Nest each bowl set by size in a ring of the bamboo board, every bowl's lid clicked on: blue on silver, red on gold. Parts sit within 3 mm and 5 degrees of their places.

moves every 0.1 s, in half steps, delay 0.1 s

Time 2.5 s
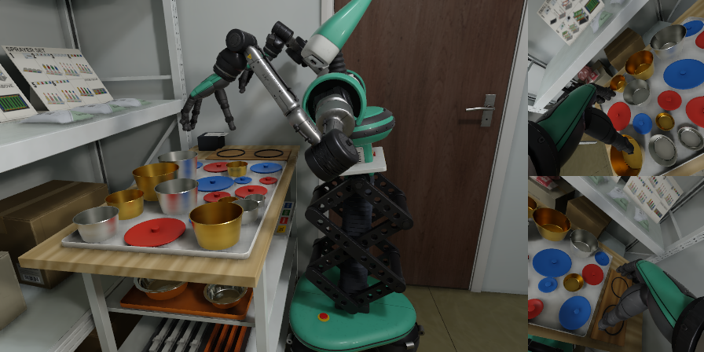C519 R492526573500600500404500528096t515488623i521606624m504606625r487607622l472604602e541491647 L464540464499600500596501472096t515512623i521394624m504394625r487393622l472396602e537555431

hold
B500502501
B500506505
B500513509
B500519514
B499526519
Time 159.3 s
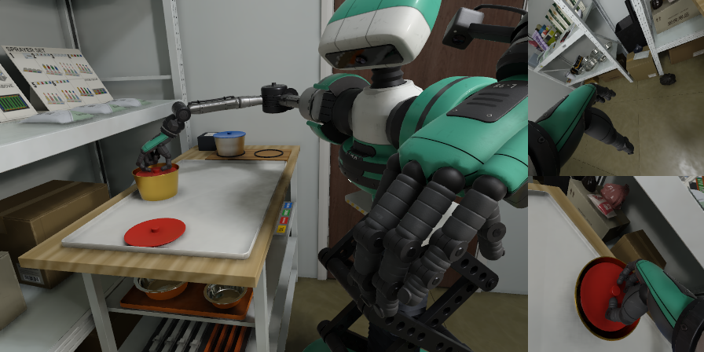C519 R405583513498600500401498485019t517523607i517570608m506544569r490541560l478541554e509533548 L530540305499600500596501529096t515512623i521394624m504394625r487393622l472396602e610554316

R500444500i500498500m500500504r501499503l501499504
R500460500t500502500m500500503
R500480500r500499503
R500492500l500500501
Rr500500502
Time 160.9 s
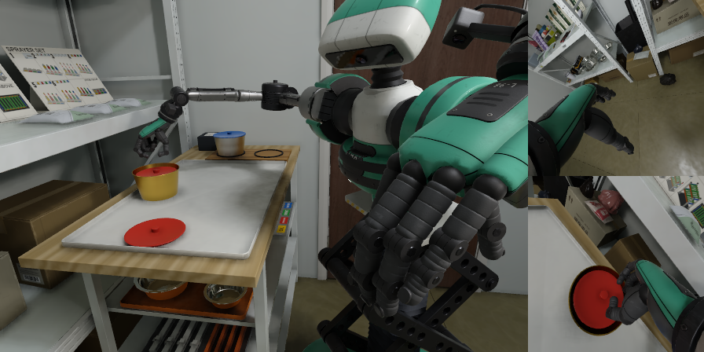C519 R406573512498600500401498485015t517526607i517568608m506544574r490540566l478539559e509532547 L530540305499600499596501529096t515512623i521394624m504394625r487393622l472396602e610554316

R520502423
R523502409
R527504397501500502500e479488483
R529506390e475486478
R533510388e468488471
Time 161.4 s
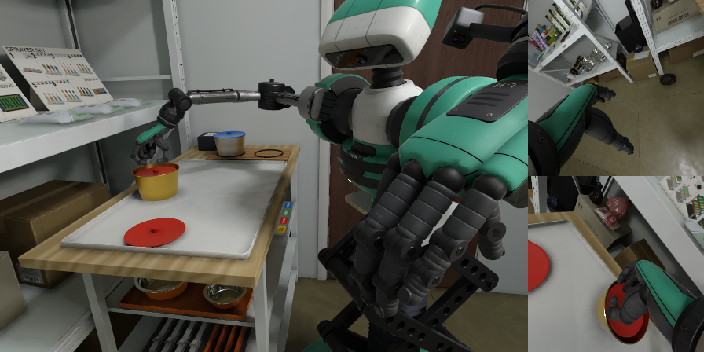C519 R412574488497600500401497485015t517526607i517568608m506544574r490540566l478539559e504530544 L530540305499600499596501529096t515512623i521394624m504394625r487393622l472396602e609554316

R532514387498500501500e464490464
R530518388
R529522390
R531534392500500500500
R527540394501500502500e457500444
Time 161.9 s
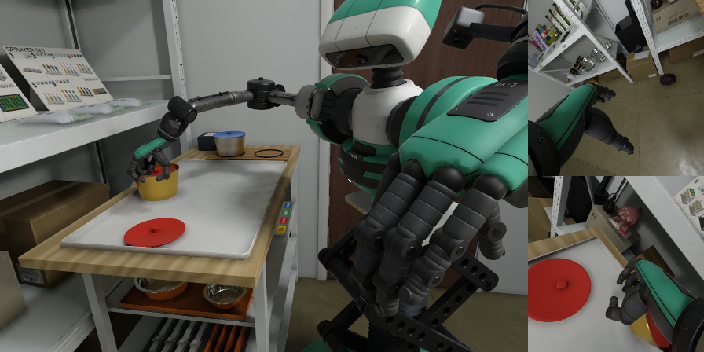C519 R419580459497600500401497485015t517526607i517568608m506544574r490540566l478539559e494528533 L530540305499600499596501529096t515512623i521394624m504394625r487393622l472396602e610554316

R525558405e459502440
R521570420
R516570448498500501500
R509560474
R503534493
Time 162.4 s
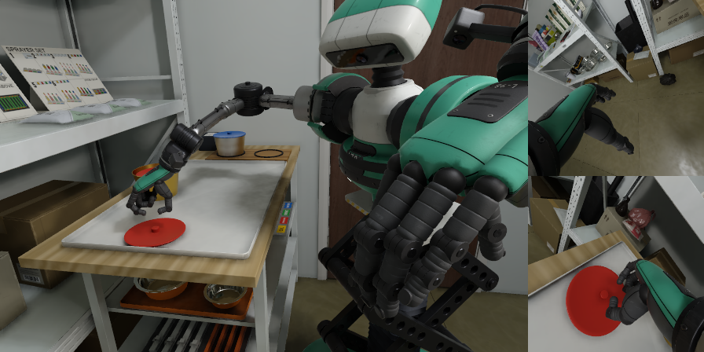C519 R424596442497600500401497485015t517526607i517568608m506544574r490540566l478539559e487532522 L530540304499600500596501529096t515512623i521394624m504394625r487393622l472396602e610554316

hold
R500500500
hold
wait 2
R501516502
R501532502t500503500i500497500
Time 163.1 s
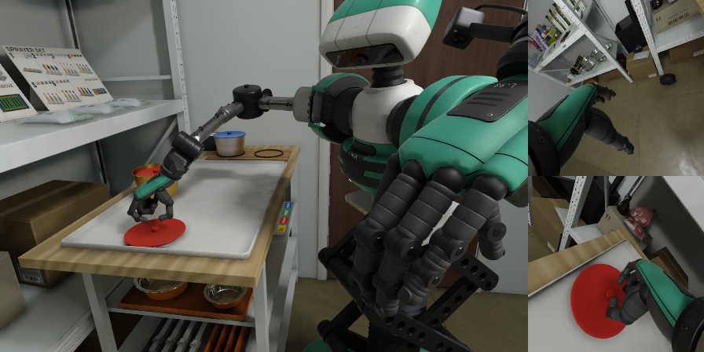C519 R424599442497600499401497485015t517526607i517568608m506544574r490540566l478539559e486533522 L530540304499600500596501529096t515512623i521394624m504394625r487393622l472396602e610554316

R501538502t500505500i500495500
R500528500
R500516500i500495500
Rt500497500i501495500
Rt500498499i500499499
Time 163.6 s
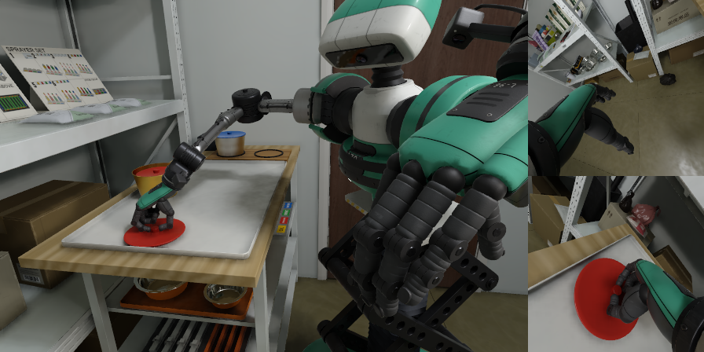C519 R424605442497600499401497485009t517529607i518562608m507544574r490540566l478539559e486536521 L530540304499600500596501529096t515512623i521394624m504394625r487393622l472396602e610554316

Rt501502498i501498498m500500498r500500499l501500499
Rt501507497i501496497m500500497r500500497l501501497
R500496500t501507498i501495498m500500497
R500474500t500507498i501493498m500500497r500500497l501500497e500484500
R499448503m500500497r500500497l500500498e503472505
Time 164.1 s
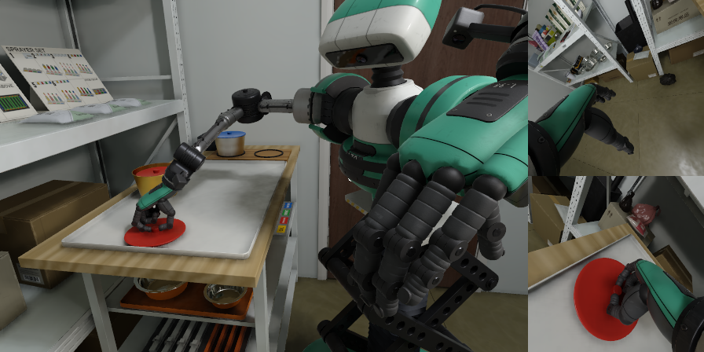C519 R424603442497600499401497485007t518531605i518562607m507544571r490540563l479540556e486535521 L530540304499600500596501529096t515512623i521394624m504394625r487393622l472396602e610554316

R496420512i501492497m500500497r500500497l500500498
R492404527t501507498m500500497r500500497l500500498
R488404549t501506498i501493497m500500497r500500497l500501498
R483416567t500505498m500500497l500501498
R479432582t500506497m500500497r500501498l500501498
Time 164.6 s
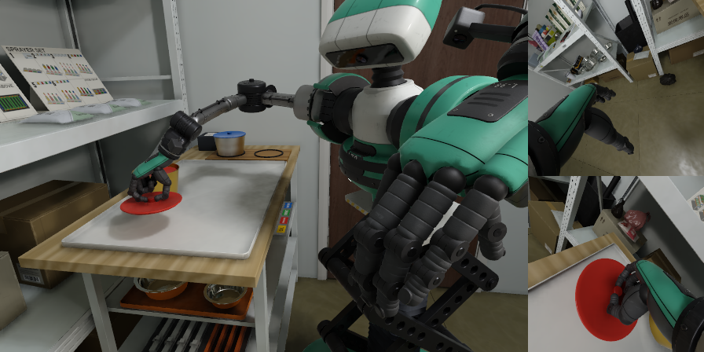C519 R422582451496600499401496485006t518531606i518561608m507544566r490540558l479540553e491528529 L530540304499600500596501529096t515512623i521394624m504394625r487393622l472396602e610554316

R474444593
R472458601m500501498l500501499e541494550
R472468604i501492497r499501499
R473478606t500507497i501492496
R471484607r499501499
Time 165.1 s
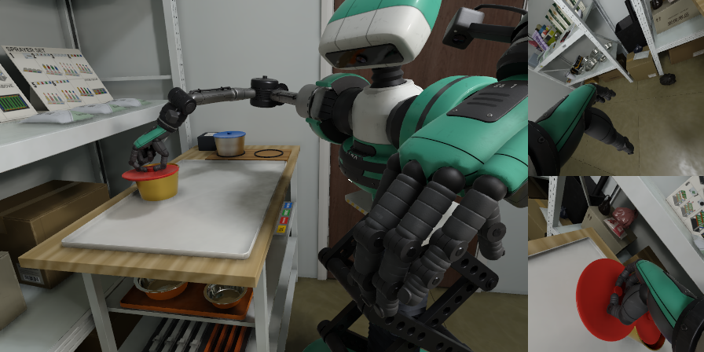C519 R415571477496600500401496485007t518531606i518561608m507545563r490542556l478542551e501528541 L530540304499600500596501529096t515512623i521394624m504394625r487393622l472396602e610554316

R471490610r500502499
R471494610499500498500
R472498608
R473498603
R478498585
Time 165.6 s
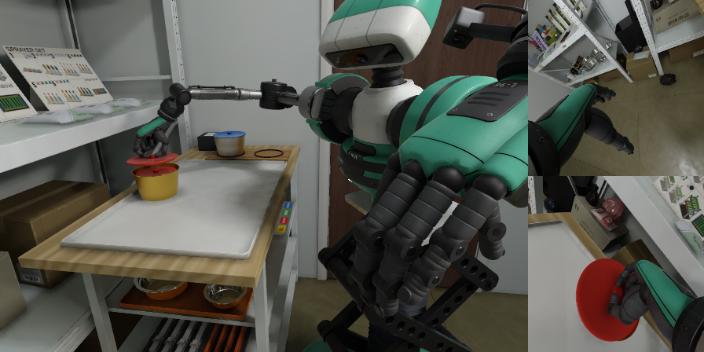C519 R408570504497600499401497485007t518531606i518561608m507545563r490543556l478542551e508531547 L530540305499600500596501529096t515512623i521394624m504394625r487393622l472396602e610554316

R484498562
R491500533
hold
hold
hold
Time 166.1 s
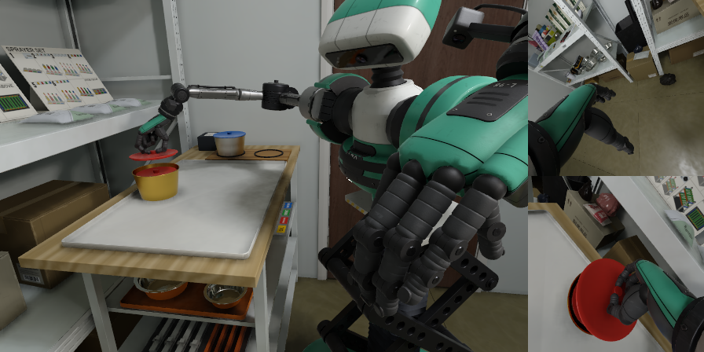C519 R405570513496600500401496485007t518531606i518561608m507545563r490543556l478542551e509532548 L530540304499600500596501529096t515512623i521394624m504394625r487393622l472396602e610554316

hold
R501512497t500508496i502491495
R501528494t500510495i502489494
R501544494
R500548500t501512495i503487494e502500503
R501542502e504500502
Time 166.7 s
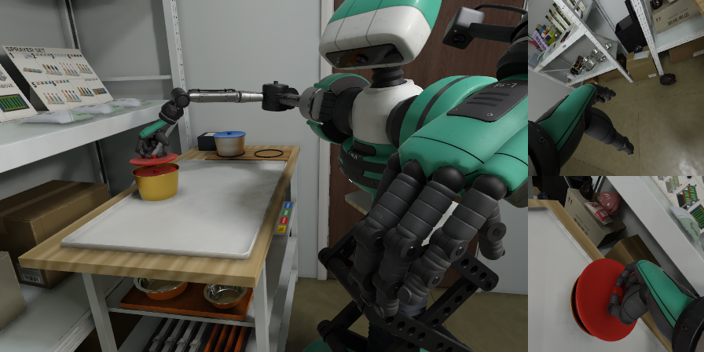C519 R405577512497600500401497485007t518531606i518561608m507545563r490543556l478542551e509533548 L530540304499600500596501529096t515512623i521394624m504394625r487393622l472396602e610554316

R500528500
R500526500
R500526500
R500528500
R501536502
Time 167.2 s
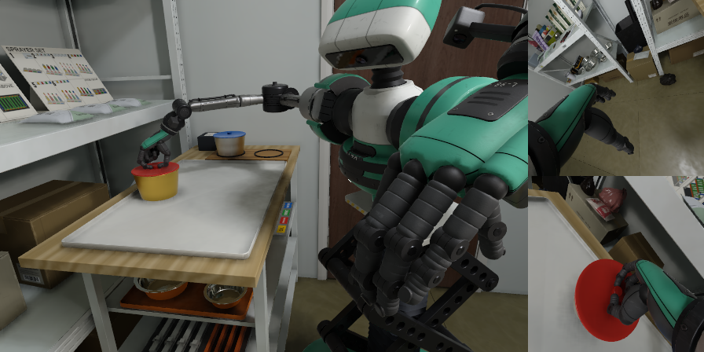C519 R405583512495600499401495485006t517531607i521561608m507545563r490543556l478542551e509533548 L531540304499600500596501529096t515512623i521394624m504394625r487393622l472396602e609554316

R501538502
hold
hold
R500512500t502514494i500485493
R500490500t503520489i502480488
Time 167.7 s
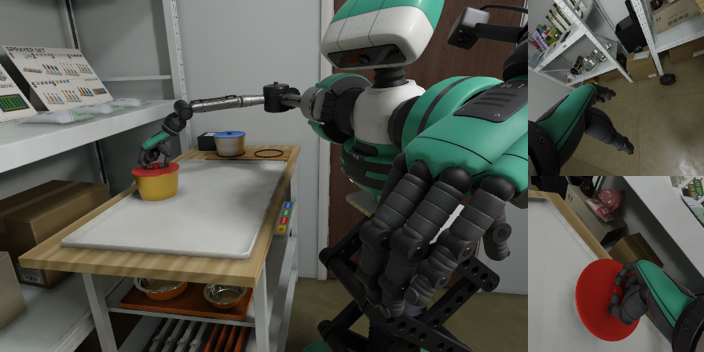C519 R405583512495600499401495485006t517532606i519561608m507545563r490543556l478542551e509534548 L531540304499600500596501529096t515512623i521394624m504394625r487393622l472396602e610555316

R501472502t504521488i503478487
R503454505501500502500i505478486
R511428509t503522486
R521416517499502503500
R534414535
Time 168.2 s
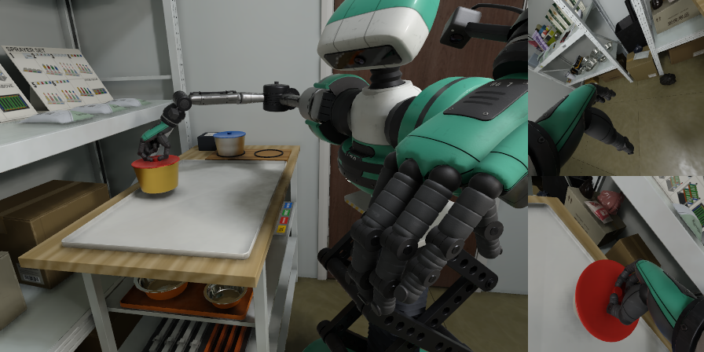C519 R407572514495600500401495486006t519531607i518561609m507545563r490543556l478542551e512532550 L530540305499600499596501529096t515512623i521394624m504394625r487393622l472396602e609554316

R545424552498502501500
R554436562499502503500
R561450568501504502500
R563456571500504500500
R564464573
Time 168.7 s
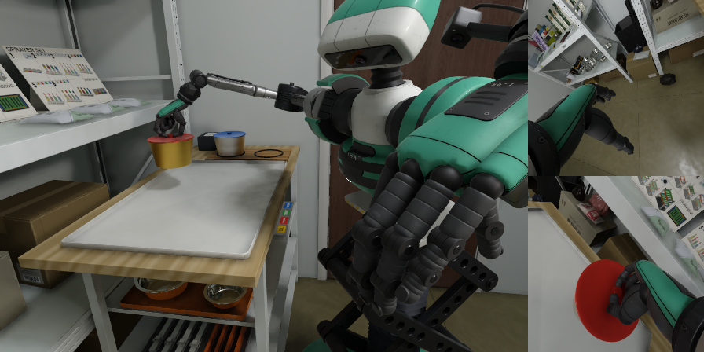C519 R421558530493600500401494489006t519531607i518561609m507545563r490543556l478542551e525535557 L530540305499600499596501529096t515512623i521394624m504394625r487393622l472396602e609554316

R566468571498502501500
R567472573t500522486i505478484e561528514
R568476575500502500500e554532509
R565480574500502500500
R565480574498504501500 L502498499
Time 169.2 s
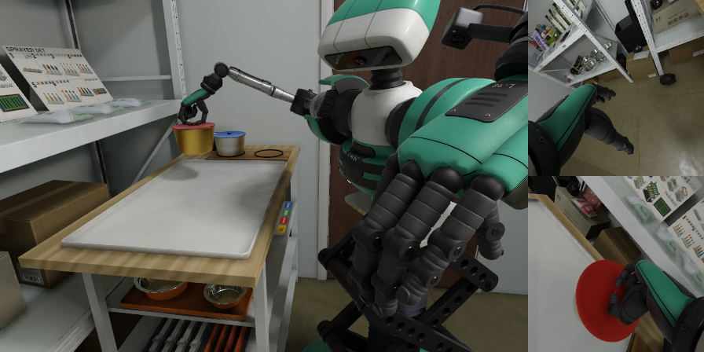C519 R437552549492600500401492491006t516532607i518561610m507545563r490543556l478542551e540542561 L530540305499600500596501529096t515512623i521394624m504394625r487393622l472396602e609555316

R568482575
R568484575500502500500
R568486575501502502500e542528498
R566488576e537526497
R566490576498504501500e535524495
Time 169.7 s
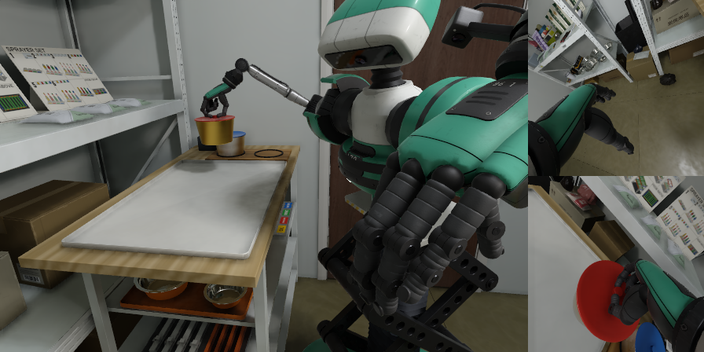C519 R454550568490600500401490494006t516532607i518561610m507545563r490543556l478542551e552549561 L530540305499600499596501529096t515512623i521394624m504394625r487393622l472396602e610554316

R567492573500504500500e531518496
R567490573e530518494
R567492573501502502500
R566492576
R566492576500502500500
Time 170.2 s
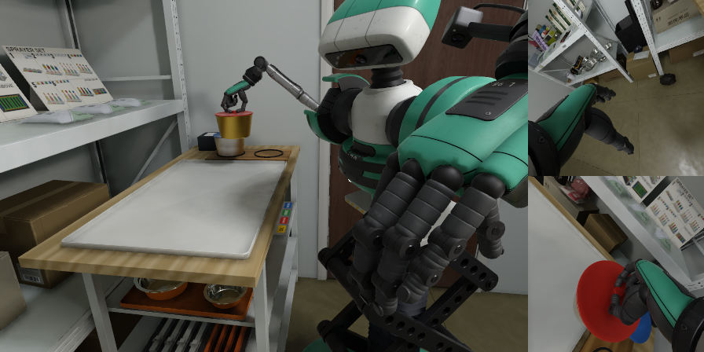C519 R471549588489599500401489496006t515532607i518561610m507545563r490543556l478542551e560553559 L530540305499600499596501529096t515512623i521394624m504394625r487393622l472396602e610554316

R567492573500504500500
R567494573501504502500
R567494573e504498499
R565496574501502502500
R564500573500504500500
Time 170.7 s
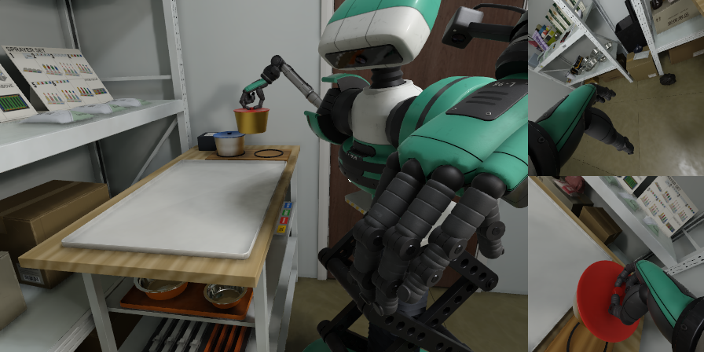C519 R489549607488599500401488499006t515532607i518561610m507545563r490543556l478542551e562552559 L530540305499600499596501529096t515512623i521394624m504394625r487393622l472396602e609555316

R562510569500504500500
R556524561501502502500i504478482
R542542547501502502500
R529554531501502502500
R516550516
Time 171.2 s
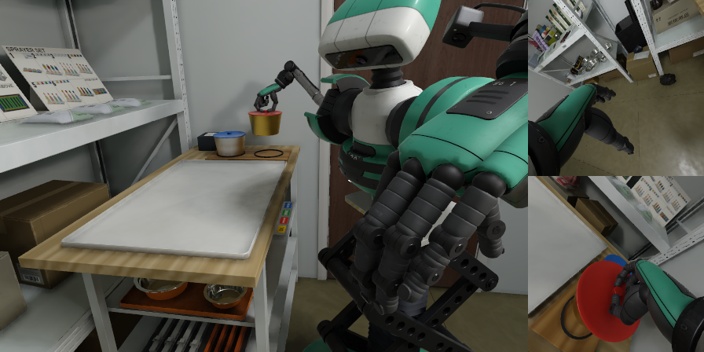C519 R501559622486599500401486501006t515532607i520561610m507545563r490543556l478542551e564552559 L530540305499600499596501529096t515512623i521394624m504394625r487393622l472396602e609555316

R508536504501502502500
R502516499
hold
hold
hold
hold
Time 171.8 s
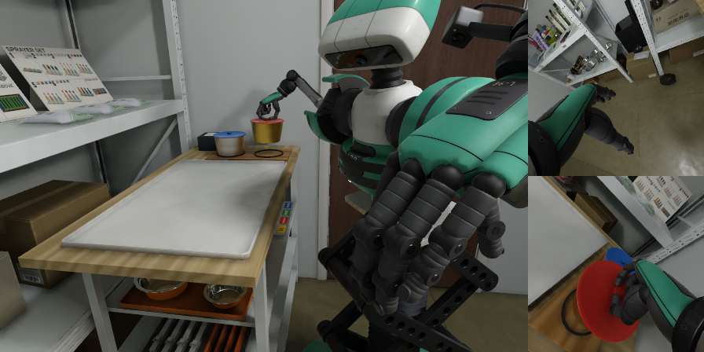C519 R502565623486599500401486502006t515532607i520561610m507545563r490543556l478542551e566555558 L530540305499600499596501529096t515512623i521394624m504394625r487393622l472396602e609555316

hold
hold
R502492496
hold
hold
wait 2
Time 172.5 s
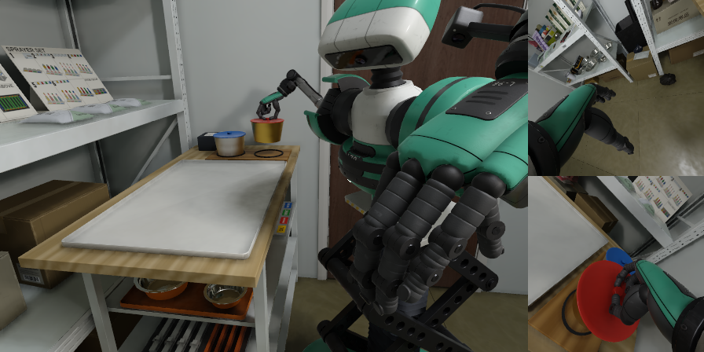C519 R502564622486599500401486502006t515532607i520561610m507545563r490543556l478542551e566555558 L530540305499600499596501529096t515512623i521394624m504394625r487393622l472396602e609555316

hold
R502516499
R502540499
R502556499
R501554497
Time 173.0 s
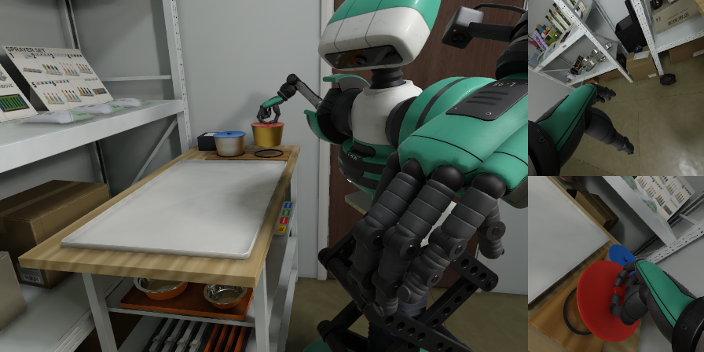C519 R502572623486599501401486502006t515532607i520561610m507545563r490543556l478542551e567558557 L530540305499600499596501529096t515512623i521394624m504394625r487393622l472396602e609555316

R502542499t505521487i503478482
R502528499
R504512499
R506500501
R506496501
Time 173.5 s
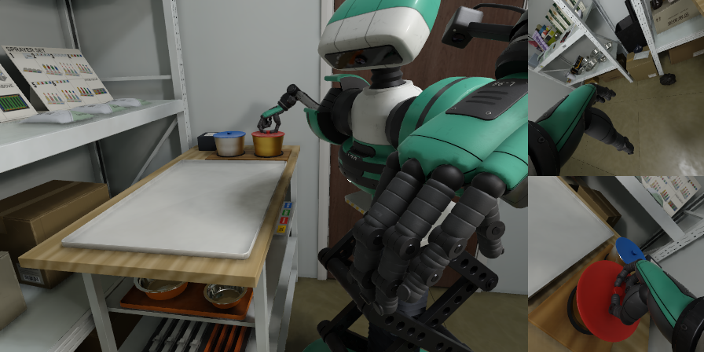C519 R503580623486599501401486502006t515532607i519561610m507545563r490543556l478542551e569562555 L530540305499600499596501529096t515512623i521394624m504394625r487393622l472396602e609555316

R503498501
R499498498501500494500
R496498498499500488500
R495498496500500486500
R495496496500500486500
